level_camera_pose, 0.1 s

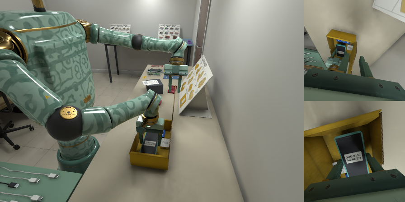R -10 515 515, -1 100 0, -98 -1 18, 68. L 107 351 694, -8 89 -45, 99 0 -17, 31. Base. Camera 1416, 0 51 86, 100 1 0
R497629379499600500402499518068 L527588424492589455599500483031 B500500500

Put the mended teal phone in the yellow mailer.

R497633378500600500402500518058 L527588423
